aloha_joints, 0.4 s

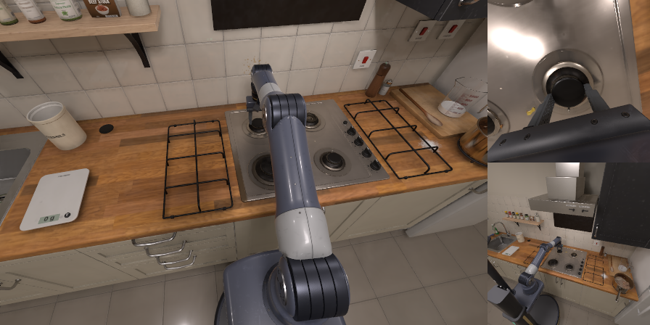R joints 4 74 25 0 81 1, 732 -53 37, 1 -1 -100, 9 100 -1, 61. Torso joints 566. Base. Head -10 52. Camera 16 140 675, 61 -11 -79, -17 -99 0
[0.077, 1.290, 0.428, -0.005, 1.410, 0.016, 0.55, 0.566, 0.000, 0.000, 0.000, -0.173, 0.906]

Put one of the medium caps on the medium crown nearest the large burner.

[0.077, 1.291, 0.427, -0.006, 1.412, 0.016, 0.69, 0.566, 0.000, 0.000, 0.000, -0.173, 0.906]
